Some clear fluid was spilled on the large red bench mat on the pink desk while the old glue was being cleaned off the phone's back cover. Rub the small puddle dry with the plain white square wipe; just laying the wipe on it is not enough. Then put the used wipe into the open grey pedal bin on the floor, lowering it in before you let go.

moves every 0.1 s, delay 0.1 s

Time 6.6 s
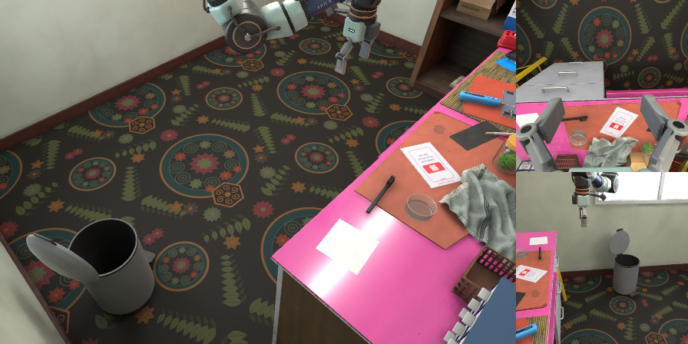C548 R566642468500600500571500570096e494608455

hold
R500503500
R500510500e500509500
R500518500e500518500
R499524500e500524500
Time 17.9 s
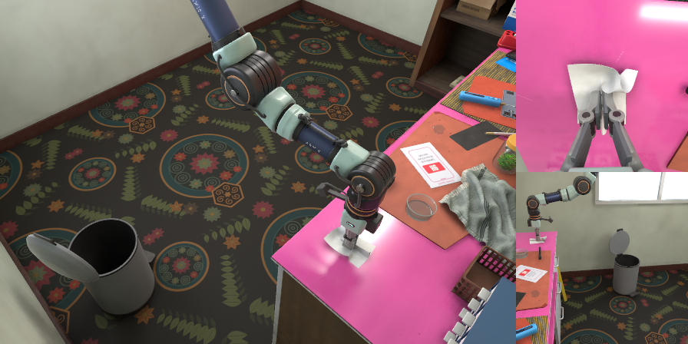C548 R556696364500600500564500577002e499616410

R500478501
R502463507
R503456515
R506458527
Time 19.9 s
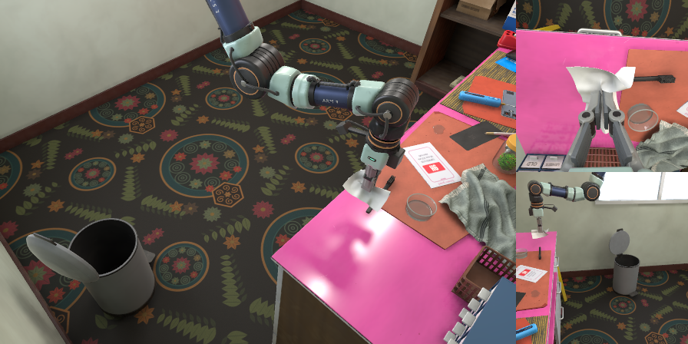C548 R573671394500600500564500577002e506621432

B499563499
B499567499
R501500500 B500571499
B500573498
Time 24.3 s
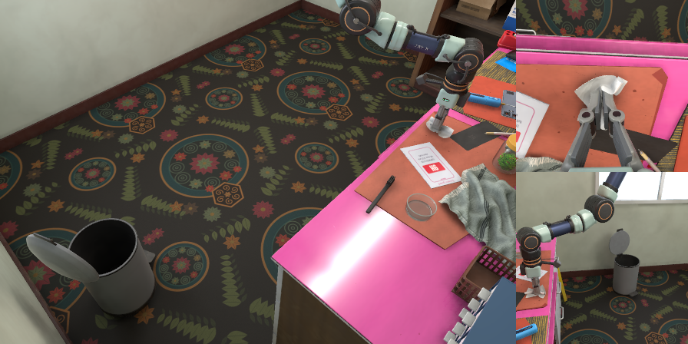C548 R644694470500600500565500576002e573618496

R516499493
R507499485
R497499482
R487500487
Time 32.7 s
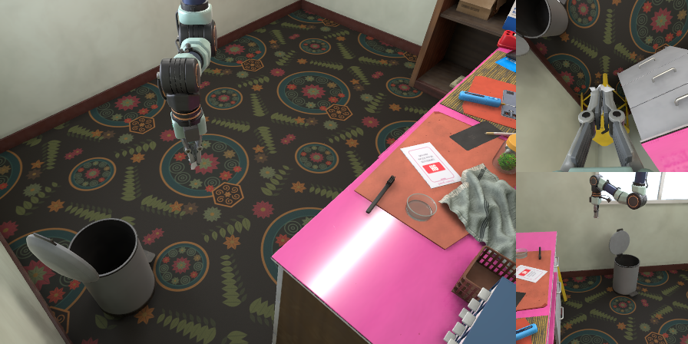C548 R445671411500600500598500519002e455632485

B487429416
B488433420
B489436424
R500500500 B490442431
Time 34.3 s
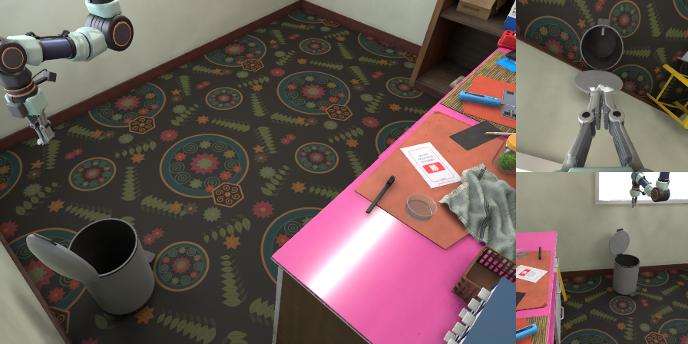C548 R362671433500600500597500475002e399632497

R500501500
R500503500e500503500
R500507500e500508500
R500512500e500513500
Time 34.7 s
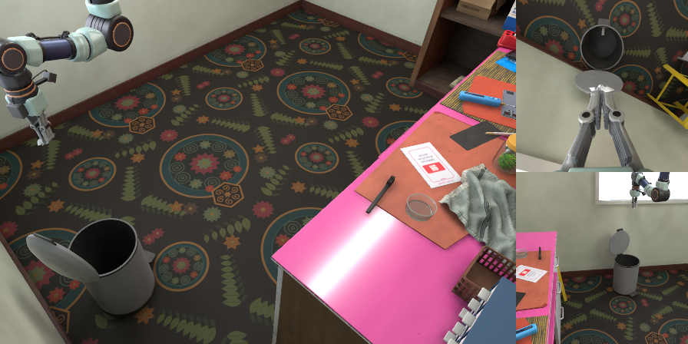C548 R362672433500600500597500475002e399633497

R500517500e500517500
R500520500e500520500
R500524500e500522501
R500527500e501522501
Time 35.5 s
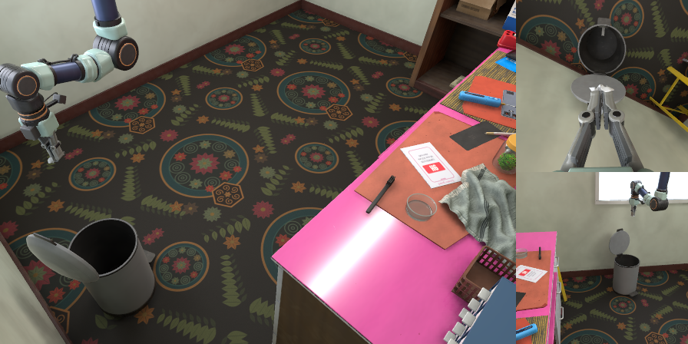C548 R362692433500600500597500475002e399650497

R500523500e500522500
R500521500e500522500
R500521500e500522500
R500521500e500522500
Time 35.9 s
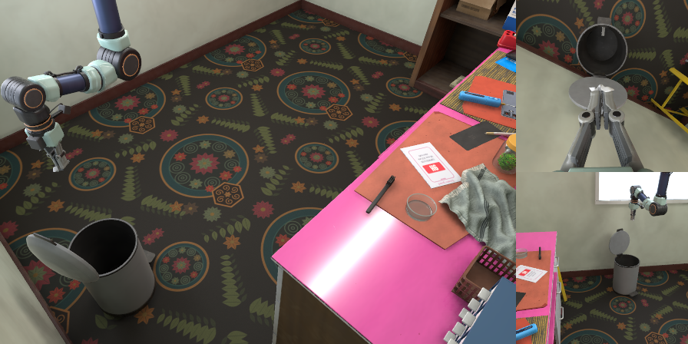C548 R362701433500600500597500475002e400659497

R500521500e500522500
R500522500e500522500
R500521500e500522500
R500523500e500522500
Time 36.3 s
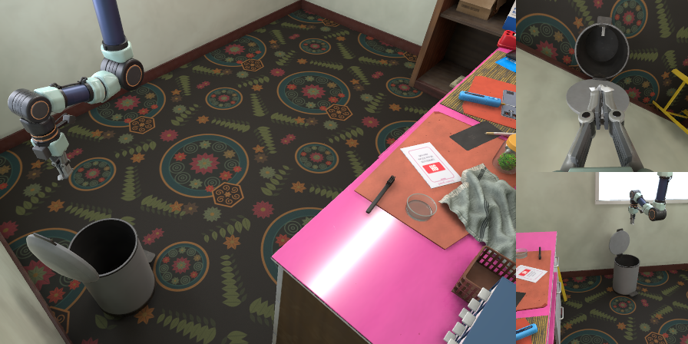C548 R362709433500600500597500475002e400668497

R500521500e500522500
R500522500e500522500
R500522500e500522500
R500522500e500522500
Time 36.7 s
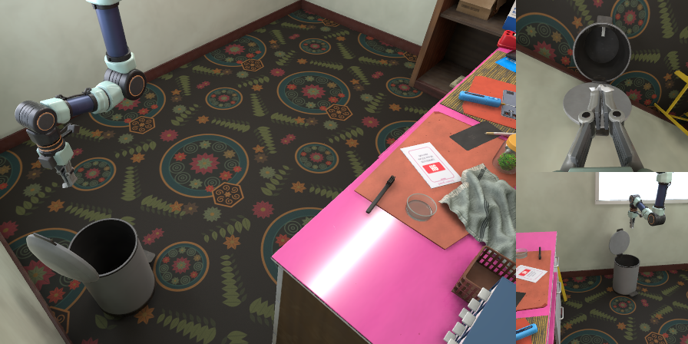C548 R362717433500600500597500475002e400677497

R500521500e500522500
R500522500e500522500
R500522500e500522500
R500521500e500522500
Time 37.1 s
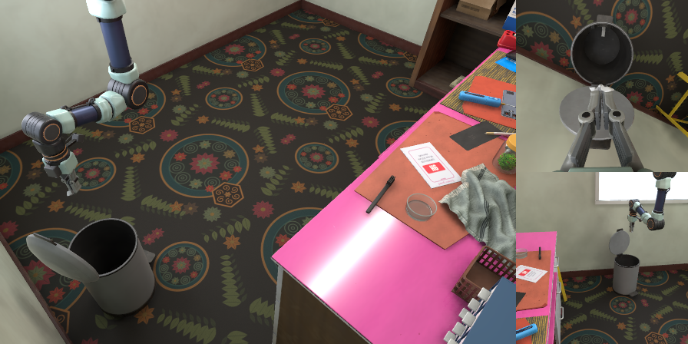C548 R362726433500600500597500475002e400685497

R500522500e500522500
R500522500e500522500
R500522500e500522500
R500521500e500522500
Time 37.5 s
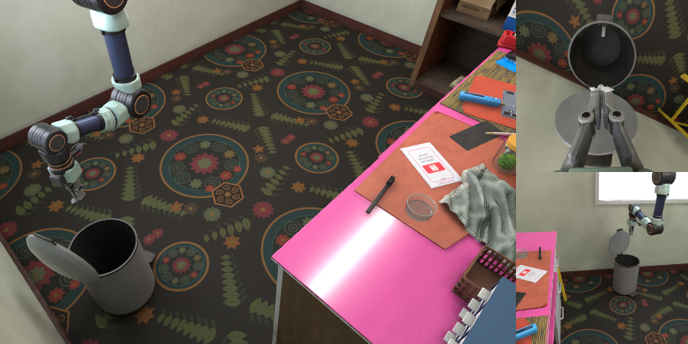C548 R362736433500600500597500475002e400695497

R500521500e500522500
R500520500e500523499
R500517500e499523499
R500513500e499518499
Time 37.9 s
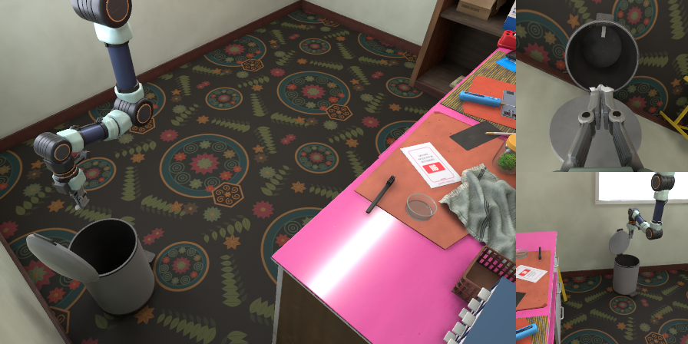C548 R362743433500600500597500475002e399704497

R500509500e500511499
hold
hold
hold
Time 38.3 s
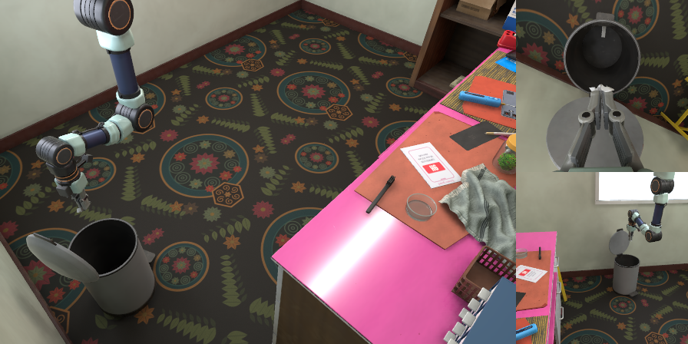C548 R362745433500600500597500475002e399707497

R500511499
R500523498
R500537497
R500544496
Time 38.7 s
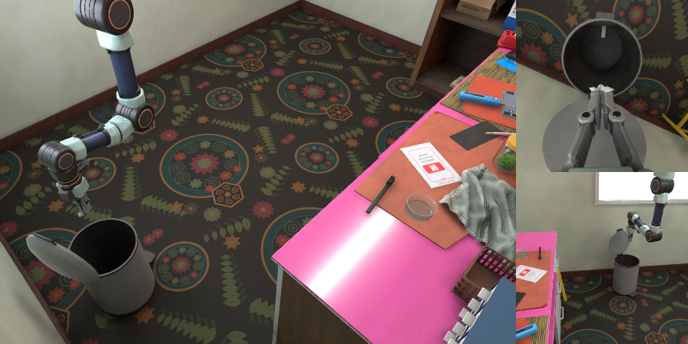C548 R362754432500600500597500475002e400707498

R500549495
R500552495
R500552495
R500552496
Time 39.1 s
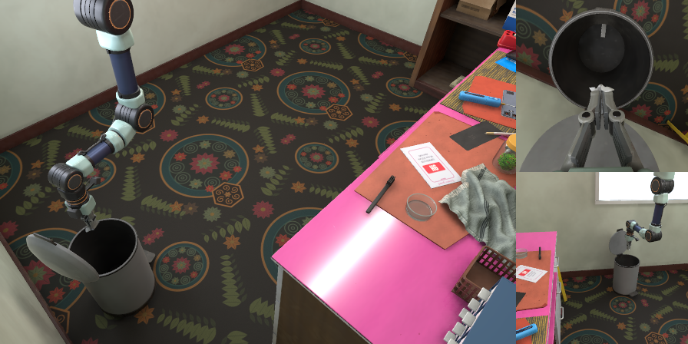C548 R362777430501600501597500475002e399706496

R500553497
R500553497
R500552498
R500551499
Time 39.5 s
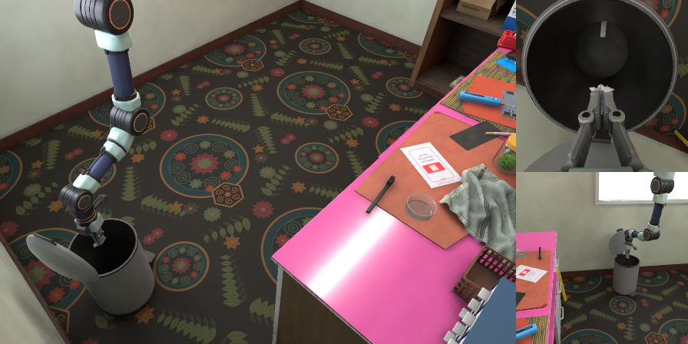C548 R362799429500600501597500475002e395706490

R499551500
R499548499
R499538499
R500524499
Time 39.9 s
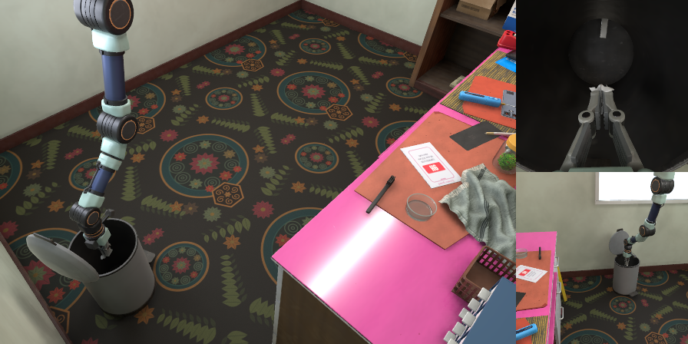C548 R362816429500600500597500475002e388703476

R501512501
hold
R500500500
hold
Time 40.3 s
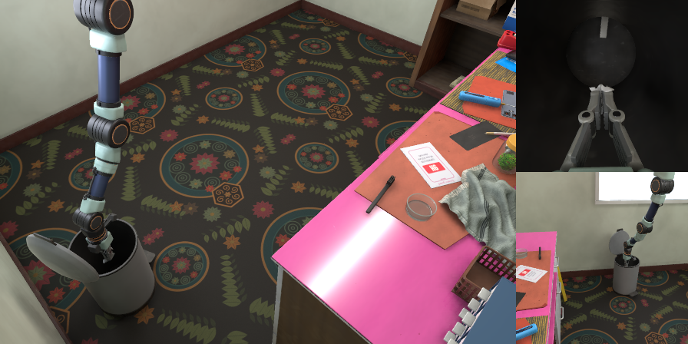C548 R362819429500600500597500475002e386702472

hold
hold
R500500500500500500538
hold
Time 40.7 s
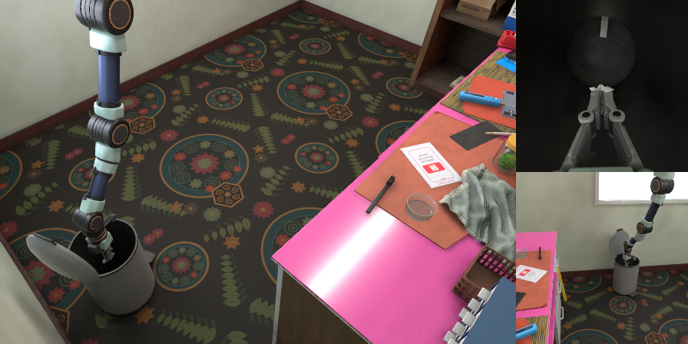C548 R362819429500600500597500475008e386702472

hold
hold
hold
hold
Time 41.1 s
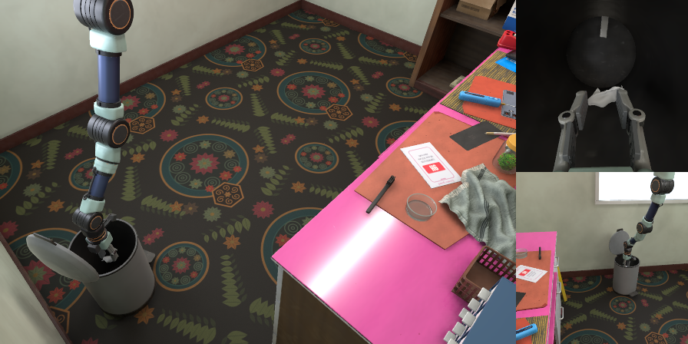C548 R362819429500600500597500475040e386701472

R500495500500500500520
R500486500
R500473501
R501461501
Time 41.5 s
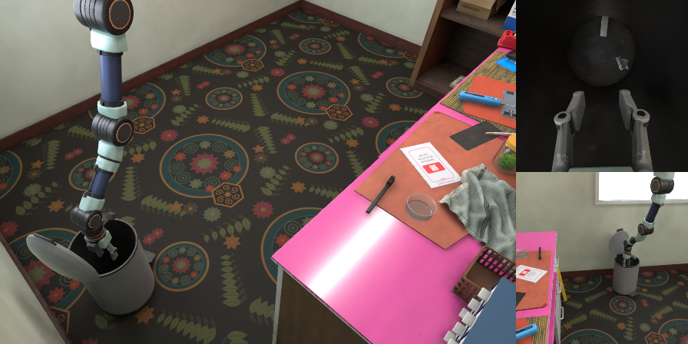C548 R362813429500600500597500475058e389704479

R501452501
R501450503
R501450508
R503452514
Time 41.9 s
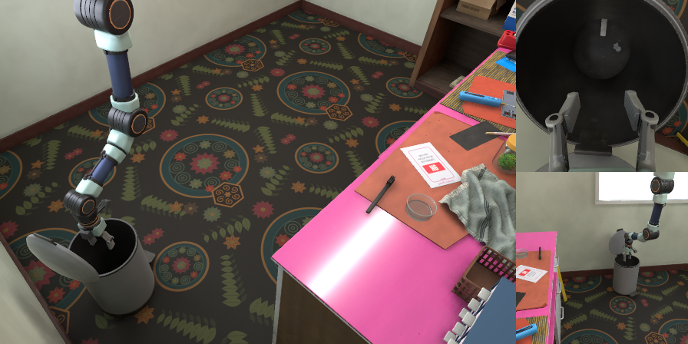C548 R362793430500600499597500476060e397706493

R505454519
R506457523
R505464522
R504473517
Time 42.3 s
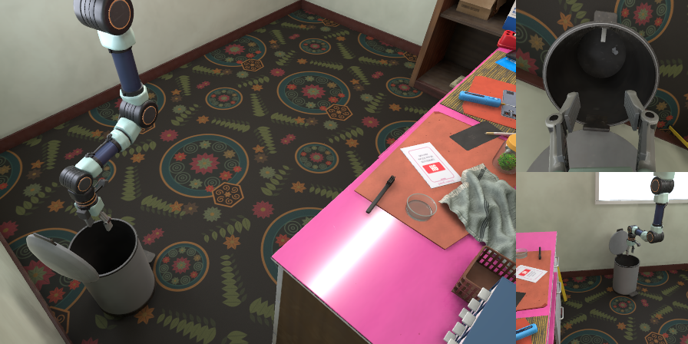C548 R365774439500600499597500475060e403706504

R503485510
R501493504
hold
hold
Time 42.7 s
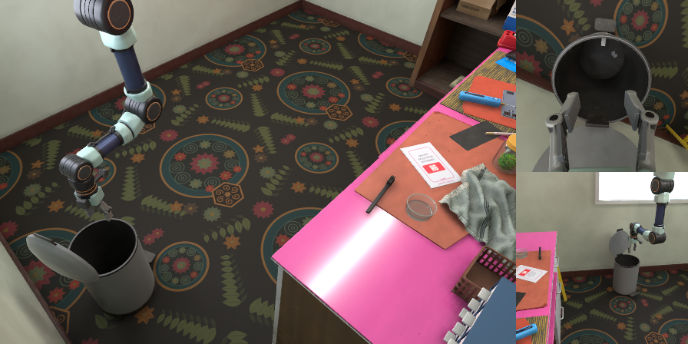C548 R365771441500600500597500475060e405706506

hold
hold
hold
hold
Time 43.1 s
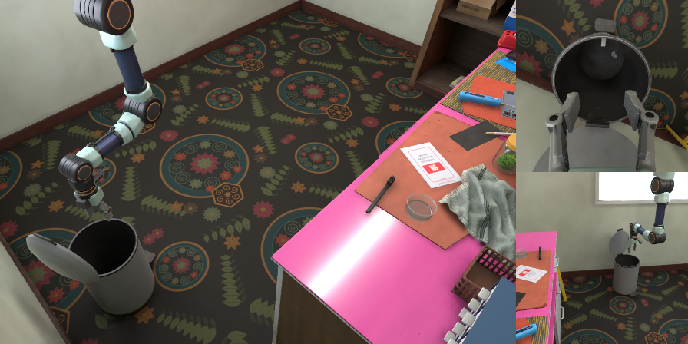C548 R365771441500600500597500475060e405706506

hold
hold
hold
hold
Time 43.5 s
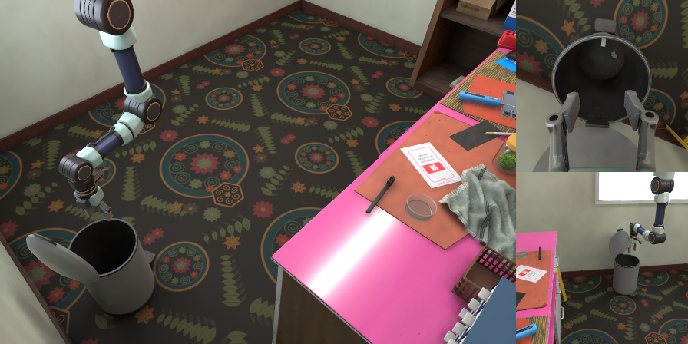C548 R365771441500600500597500475060e405706506

hold
hold
hold
hold
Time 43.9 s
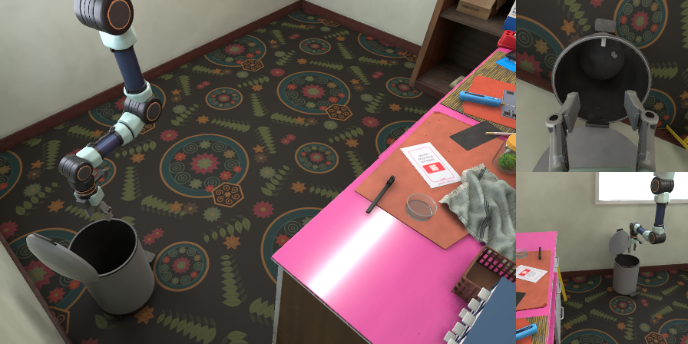C548 R365771441500600500597500475060e405706506

hold
hold
hold
hold
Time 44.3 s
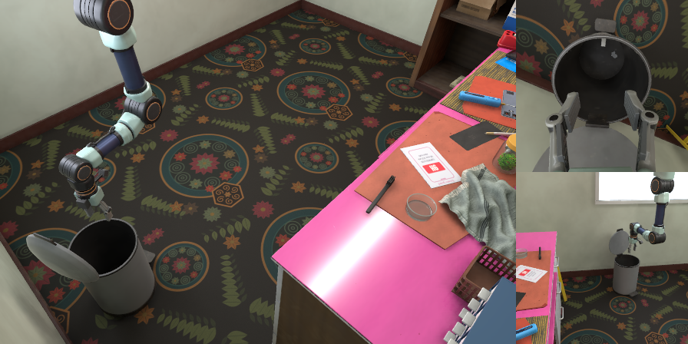C548 R365771441500600500597500475060e405706506

done
